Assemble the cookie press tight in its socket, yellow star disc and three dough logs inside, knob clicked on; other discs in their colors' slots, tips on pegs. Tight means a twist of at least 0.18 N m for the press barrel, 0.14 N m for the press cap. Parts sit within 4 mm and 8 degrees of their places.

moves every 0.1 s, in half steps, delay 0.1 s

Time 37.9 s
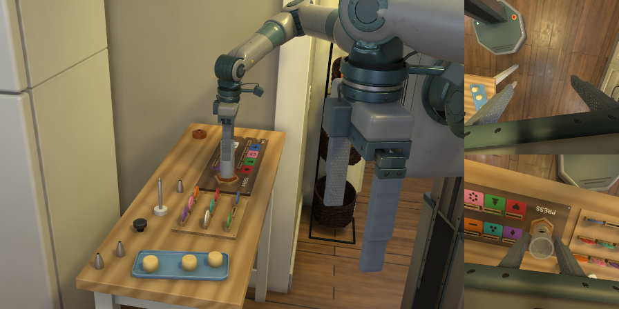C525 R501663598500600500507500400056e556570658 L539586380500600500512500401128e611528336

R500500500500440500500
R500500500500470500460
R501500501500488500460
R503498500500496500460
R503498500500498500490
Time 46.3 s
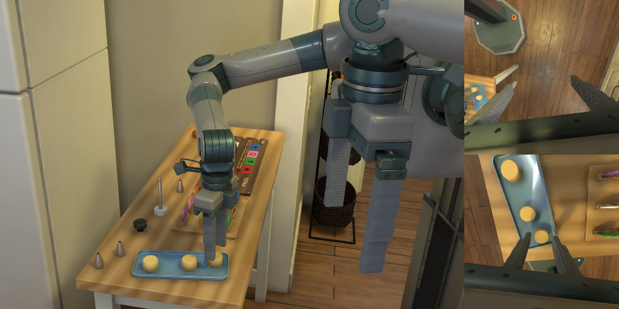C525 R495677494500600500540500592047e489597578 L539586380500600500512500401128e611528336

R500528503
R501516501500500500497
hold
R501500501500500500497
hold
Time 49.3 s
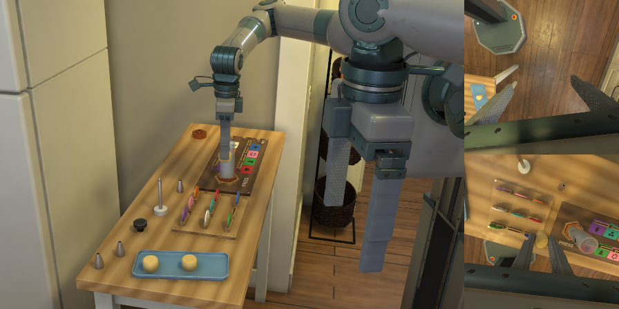C525 R499648576500600499499501600030e541567652 L539586380500600500512500401128e611528336

R511482629501480499500
R509498600503486500500
R507506561503490500500
hold
R502502511
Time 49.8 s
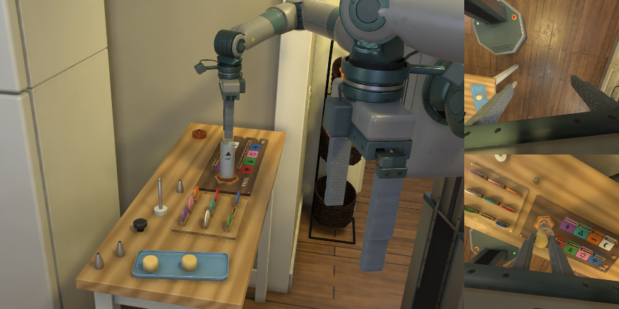C525 R501646597500600500488500599030e558565659 L539586381500600500512500401128e611528336

hold
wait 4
R501498499
hold
hold
R501506499
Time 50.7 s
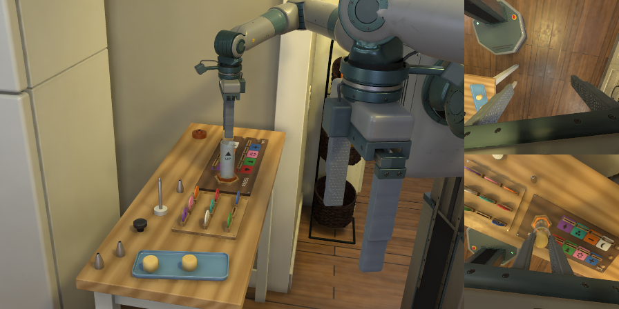C525 R501646598500600500488500599030e558565659 L539586380500600500512500401128e611528336

R501516499
R501528499
R503532500
R503526500
hold
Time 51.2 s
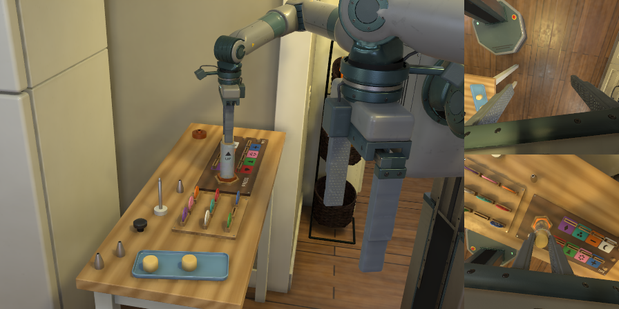C525 R501650597500600500487500599030e557566659 L539586380500600500512500401128e611528336

hold
hold
hold
R501498501500500500517
hold
hold
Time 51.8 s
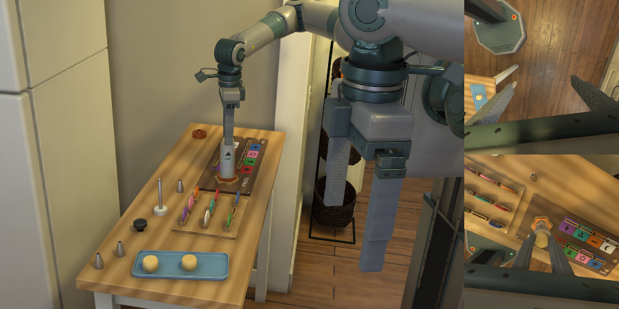C525 R501652598500600500487500599047e557567658 L539586380500600500512500401128e611528336

hold
R502488496
R501470489
R495464461500496500500
R486474419500492500500e423496475
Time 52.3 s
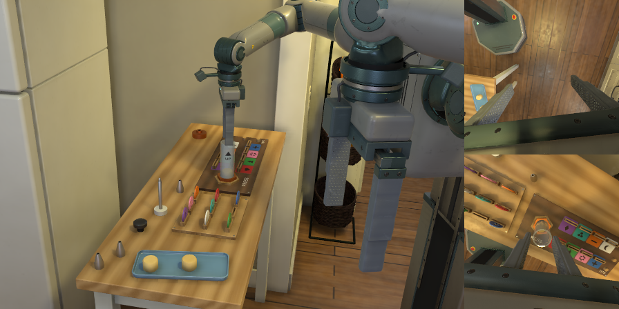C525 R501649597500600500488500599047e556566658 L539586381500600500512500401128e611528336

R481496380500486500500e381502451
R474514354500484500500
R473528344500482500500
R472534340500482500500
R473536339499482501500e350532387
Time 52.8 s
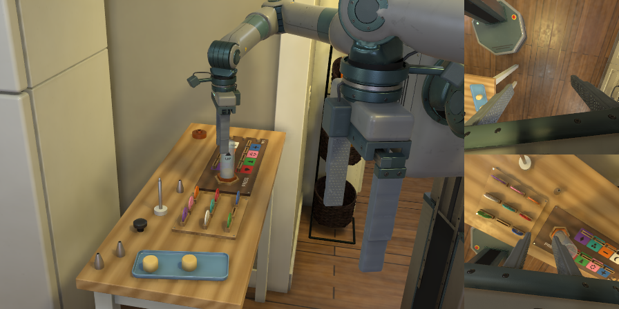C525 R496650572500600501478499598047e529569645 L539586380501600500512500401128e611528336

R475538337497484500500e359530379
R473538339499484501500
R473538339499484501500
R473540339499482501500
R473538339499482501500e405538349
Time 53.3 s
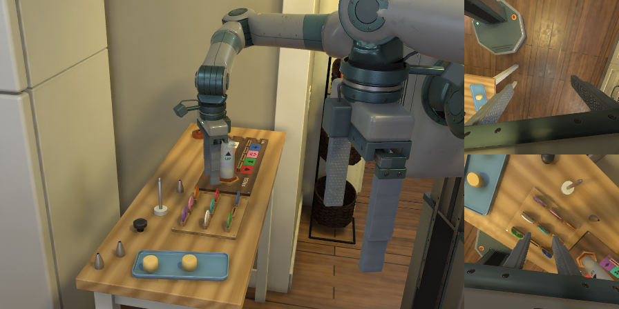C525 R490657543500600501468499595047e507574624 L539586380500600500512500401128e611528336

R473538339499482501500e416534347
R475540340499482501500
R475542343499482501500
R474546346499484501500
R476550363499486501500
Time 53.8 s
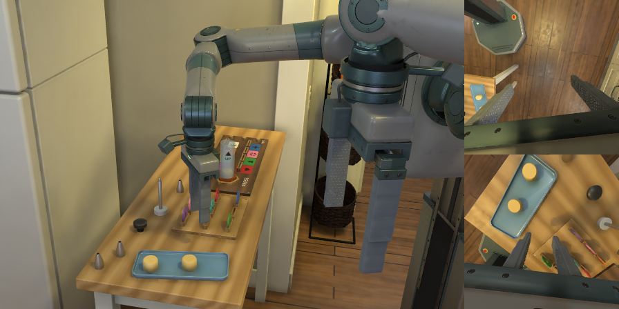C525 R484667508500600501455499590047e488583587 L539586380500600500512500401128e611528336

R482554393499488501500
R488544430
R495530464
hold
hold
